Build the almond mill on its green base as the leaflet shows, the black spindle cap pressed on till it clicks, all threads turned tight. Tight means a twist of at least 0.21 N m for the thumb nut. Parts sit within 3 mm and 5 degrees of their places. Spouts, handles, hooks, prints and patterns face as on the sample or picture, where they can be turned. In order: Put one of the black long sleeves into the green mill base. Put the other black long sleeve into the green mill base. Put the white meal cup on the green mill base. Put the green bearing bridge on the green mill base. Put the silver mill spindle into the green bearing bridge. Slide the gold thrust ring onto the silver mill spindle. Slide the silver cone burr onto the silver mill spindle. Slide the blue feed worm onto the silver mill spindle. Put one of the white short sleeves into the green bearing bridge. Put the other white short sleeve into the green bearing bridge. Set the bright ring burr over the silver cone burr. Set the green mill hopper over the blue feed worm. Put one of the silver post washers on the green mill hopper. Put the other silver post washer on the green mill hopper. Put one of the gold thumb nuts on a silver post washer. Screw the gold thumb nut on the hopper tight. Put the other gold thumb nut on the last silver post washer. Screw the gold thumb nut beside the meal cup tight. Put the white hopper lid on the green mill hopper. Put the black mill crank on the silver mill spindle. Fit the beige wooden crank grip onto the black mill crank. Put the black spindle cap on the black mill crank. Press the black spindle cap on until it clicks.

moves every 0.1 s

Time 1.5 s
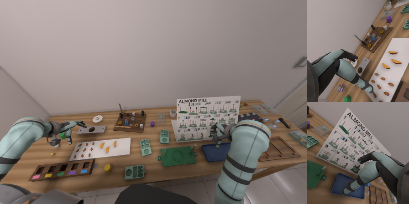C541 R576612313500600500524500597081t513490603i518589604m503590605e559624246 L402619322500600500477500403081t513510603i518411604m503411605e381592230 E514540

R501499499 L501498499
B496497498
B485489493
B473480487
B466475483
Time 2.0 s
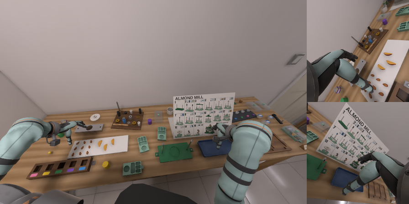C542 R577612311500600499523501597081t513490603i518589604m503590605e560623245 L403620320500600499476499403081t513510603i518411604m503411605e382591228 E514540

B466475483
B473480487
B486489494
hold
hold
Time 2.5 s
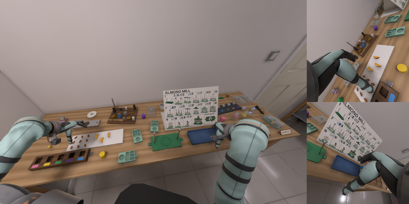C541 R575612315500600500523500597081t513490603i518589604m503590605e559624249 L402619323500600500477500403081t513510603i518411604m503411605e380592233 E514540

hold
hold
hold
hold
hold
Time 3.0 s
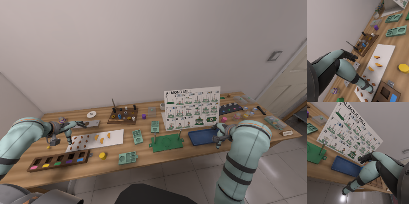C541 R576611313500600500523500597081t513490603i518589604m503590605e559624247 L402619322500600500477500403081t513510603i518411604m503411605e381592231 E514540

hold
hold
hold
R501498499 L501497499
Re495503506 Le498501501
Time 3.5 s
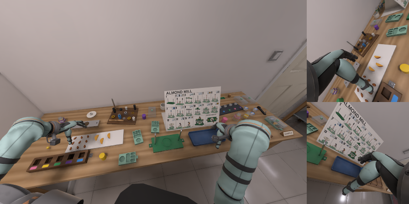C541 R576611313500600500523500597081t513490603i518589604m503590605e559623246 L402619322500600500477500403081t513510603i518411604m503411605e381591230 E514540

Re492505509 Le497503501
R501500499 L501499499
Re496502504
hold
hold
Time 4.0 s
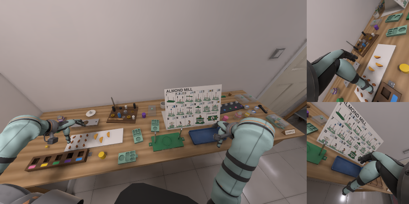C542 R576609312500600500523500597081t513490603i518589604m503590605e557622248 L402616321500600500477500403081t513510603i518411604m503411605e380589230 E514540

R501498499
hold
E502503
E508513
E515524
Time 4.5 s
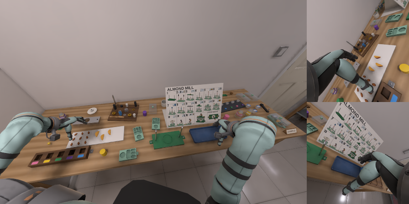C543 R577608311500600500525500597081t513490603i518589604m503590605e557622248 L404616323500600500475500403081t513510603i518411604m503411605e380589233 E515542

E515525
hold
hold
hold
hold
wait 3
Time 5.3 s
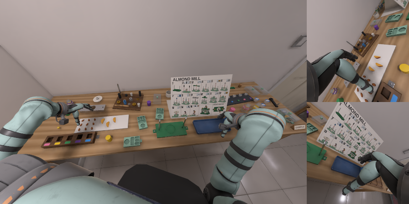C548 R581607309500600500530500596081t513490603i518589604m503590605e558620247 L408614329500600500470500404081t513510603i518411604m503411605e380587239 E517546

R501498500
R500495503502499499500
R498489509505497498500e515499501
R496482515508495497500e526498504
R492477519510494496500e534496506
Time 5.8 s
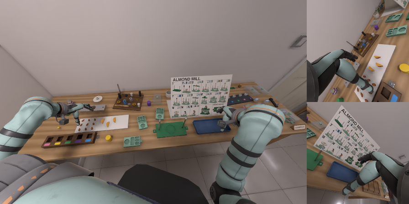C548 R579601315504600509524491597081t513490603i518589604m503590605e564619248 L408614329500600500470500404081t513510603i518411604m503411605e380587239 E517546

R488475521511491495500e542492507
R484474522511489494500e550487507
R480477520511487494500e557480507
R479484516508486495500e562473505
R482493511504487496500e564464503
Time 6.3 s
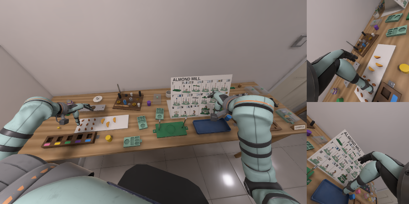C548 R569590326512596527500473596081t513490603i518589604m503590605e592610252 L408614329500600500470500404081t513510603i518411604m503411605e380588239 E517546

R489502505501488497500e564456499
R498510500497491498500e561449494
R510516495493495500500e556443489
R523519490491500501500e550439482
R535519486490505502500e542439477
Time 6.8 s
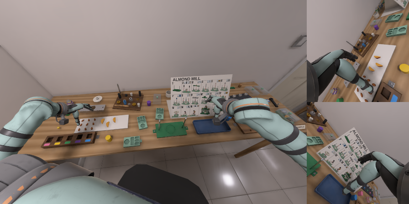C548 R574598325513598518492483598081t513490603i518589604m503590605e623582248 L408614329500600500470500404081t513510603i518411604m503411605e380587239 E517546

R543516484490509504500e533440473
R547511482490512506500e525445470
R547506480492514506500e518450469
R544502480494515505500e512456471
R539499482496514505500e506464475
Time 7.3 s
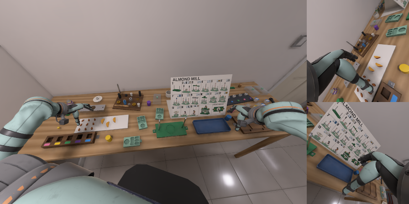C548 R598604315505600502517497598081t513490603i518589604m503590605e636553232 L408614329500600500470500404081t513510603i518411604m503411605e380588239 E517546

R532497485498512505500e503474478
R523497488499509503500e502480484
R513498493499506502500
R505497497
R501498499
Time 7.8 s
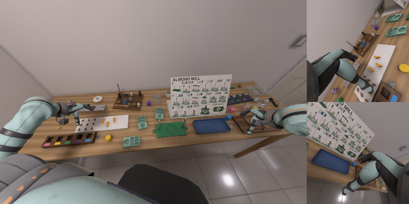C548 R607603310500600500529500596081t513490603i518589604m503590605e637543225 L408614329500600500470500404081t513510603i518411604m503411605e380587239 E517546

hold
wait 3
R500498499
R500497498
hold
hold
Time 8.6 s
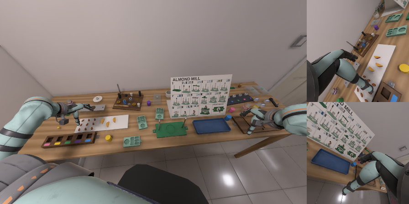C548 R607602310500600500529500596081t513490603i518589604m503590605e637543224 L408614329500600500470500404081t513510603i518411604m503411605e380587239 E517546

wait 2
Re500501499 L500498499e499501501
R500498499 Le498502501
Re500504499 Le497502502
Re500505499 L500497500e496502502
Re500506498 Le496503502
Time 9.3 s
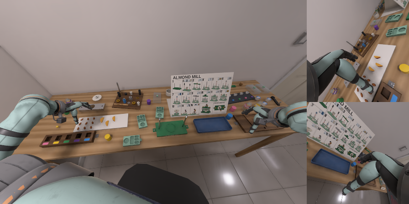C548 R606599309500600500529500596081t513490603i518589604m503590605e636541223 L408611328500600500470500404081t513510603i518411604m503411605e379585239 E517546

R500497500e500506498 Le495504502
Re500507498 Le495505503
Re500509498 Le495506503
R500497499e500509497 Le496505503
Re500509497 Le496505502
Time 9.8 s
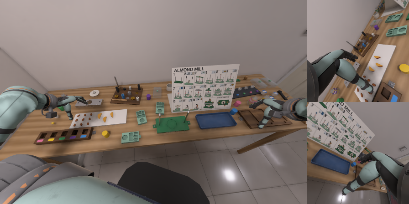C550 R605588305500600500529500596081t513490603i518589604m503590605e635535218 L407600324500600500470500404081t513510603i518411604m503411605e375577237 E517546

Re500510498 Le497505502
Re500510498 Le497505502
Re499509499 Le498506503
Re499511499 Le498507503
Re499513499 Le498507503
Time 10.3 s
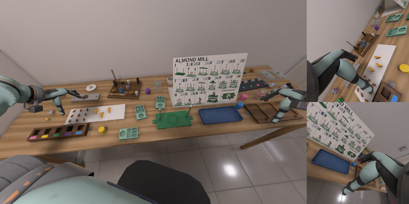C552 R604577301500600500529500596081t513490603i518589604m503590605e634529213 L405589319500600500471500404081t513510603i518411604m503411605e372569233 E517546

Re499514499 Le499509503
Re499515499 Le500510503
Re500516500 Le500510504
Re500515500 Le500509504
R500499499e500512501 L499499498e501507502
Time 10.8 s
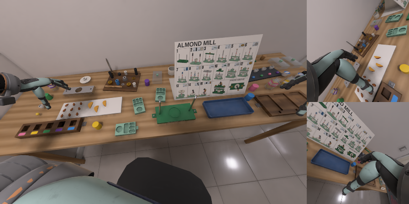C555 R602562294500600500529500596081t513490603i518589604m503590605e631523207 L403574312500600500471500404081t513510603i518411604m503411605e370560229 E517546

Re500511501 Le501506502
L500499499
R500500499e500508502 Le500504503
Re501507501 L500500499
R500501499
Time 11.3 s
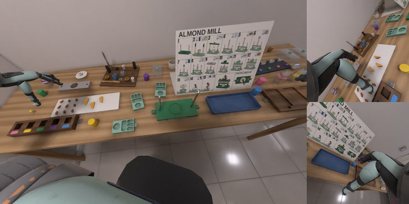C557 R600555291500600500529500596081t513490603i518589604m503590605e630521204 L402567308500600500471500404081t513510603i518411604m503411605e369555226 E517546

hold
hold
hold
hold
hold
hold
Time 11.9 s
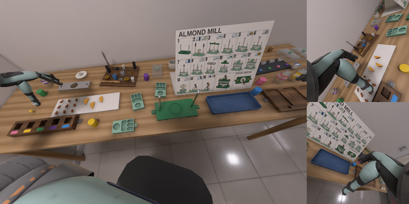C557 R600556291500600500529500596081t513490603i518589604m503590605e630521204 L402567308500600500471500404081t513510603i518411604m503411605e369555226 E517546

hold
Li501500500m501500500
Li502500500m502500500
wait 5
Le500506503
Le501518509
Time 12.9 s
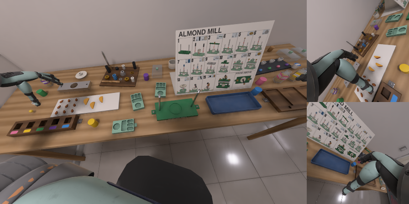C557 R600555291500600500529500596081t513490603i518589604m503590605e630521204 L402567308500600500471500404081t513510603i520411604m505411605e369556226 E517546

Le502527515
Le504528520
Le505525520
L503500502t500496501i500508501m500505500e504519519
L509502511t500490501i500513501m500511500e501508520
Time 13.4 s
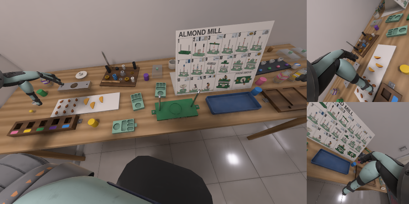C557 R600556291500600500529500596081t513490603i518589604m503590605e630521204 L403568310500600500471500404081t513509604i520416605m505413605e371570236 E517546

L516504521t500489501i500514501m500512500e499498524
L522506530501500500500t500487500i500511500m500512500e500494530
L526507536t500489500i500511500m500512500e501493535
L529508538t500488500i500511500m500512500e502490538
L529508538t500493500i500502500e503488537
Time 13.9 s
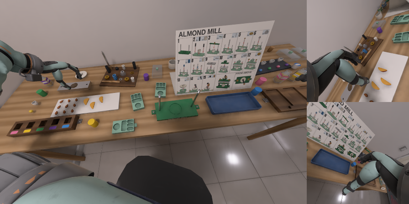C557 R600556291500600500529500596081t513490603i518589604m503590605e630521204 L416573329500600500471500404045t513491605i520434606m505432605e371566253 E517546

L529508539t500491499i500502499m500503499e505486537
L529508539502500499500t499500500i500502500m500501500e508485537
L529508539t500496500i500504500m500503500e511487538
L529508539t500493500i500504500m500504500e515493540
L529508539502500499500t502480496i499509499m500510498e519501540
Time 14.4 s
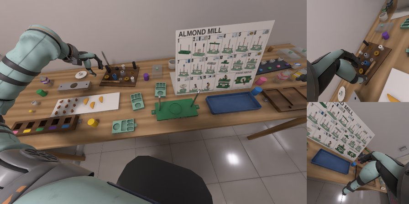C557 R600556291500600500529500596081t513490603i518589604m503590605e630521203 L432578351500600500471500404033t513483604i520437605m505437605e376558274 E517546

L529508539t500499500i500501500m500501500e523509539
L529508539502501499500e528515539
L530508539e533518539
L530508539502500499500e537519537
L530508539
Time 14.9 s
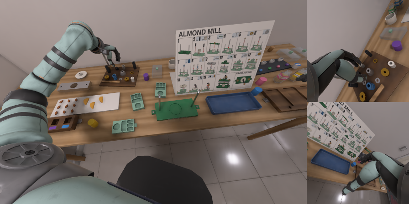C557 R600556291500600500529500596081t513490603i518589604m503590605e630521203 L448583373501600502471502404033t512483604i520438605m505437605e393564296 E517546

L530508539502500500500
L529508538
L528508536502501499500
L524507530
L517505521502500500500
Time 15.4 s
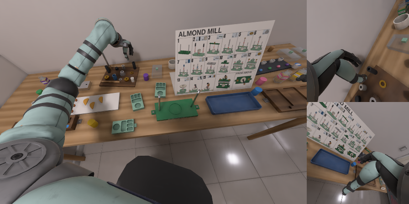C557 R600556290500600500529500596081t513490603i518589604m503590605e630521203 L462588392501600503470503405034t512484604i520438605m505437605e413568310 E517546

L510503512
L504501505
hold
hold
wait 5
L499498498
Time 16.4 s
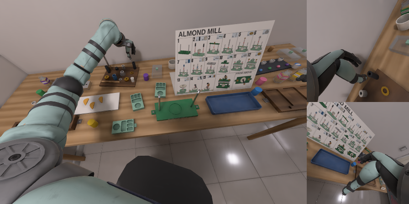C557 R600556290500600500529500596081t513490603i518589604m503590605e630521203 L464589395501600504470504405034t512484604i520438605m505437605e418568312 E517546

L499497498
L499497498
hold
hold
L500508499
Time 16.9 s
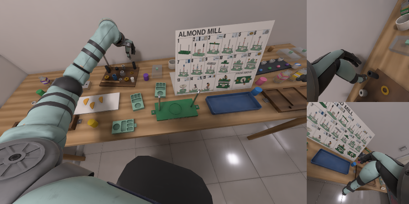C557 R600556290500600500529500596081t513490603i518589604m503590605e630521203 L464589395501600504470504405034t512484604i520438605m505437605e417568312 E517546

L500519500
L499525500
L499526500t500498500i500503500m500502500
L499520499t500495500i500505500m500505500
L500513498
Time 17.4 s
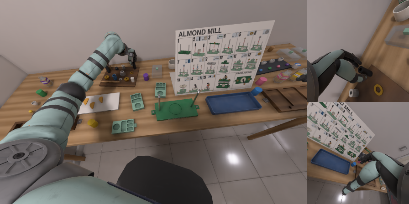C557 R600556290500600500529500596081t513490603i518589604m503590605e630521203 L464602395501600504470504405028t513481604i520441605m505440605e418573310 E517546

L500506498t500499500i500501500m500501500
L499500499t501492498i500504499m500503499
Lt500499500i500501500m500501500
Lt500495499i500503499m500503499
Lt500501501i500501501m500501501
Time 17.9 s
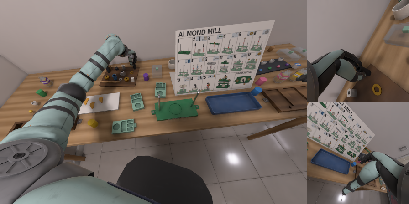C557 R600556290500600500529500596081t513490603i518589604m503590605e630521203 L464603395501600504470504405020t513476604i520444605m505443604e418574309 E517546

Lt500497500i500504500m500504500
Lt500498501m500504501
Lt500498500i500502500m500503500
Lt501488497i499506498m500505498
Lt502480493i499510497m500509496
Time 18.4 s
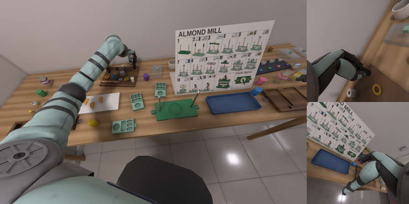C557 R600556290500600500529500596081t513490603i518589604m503590605e630521203 L464603395501600504470504405013t513473604i520448605m505447605e418574309 E517546

Lt501488496i499506498m500505498
Li499507498m500506498
Lt501488496i499508498
hold
Li499507498
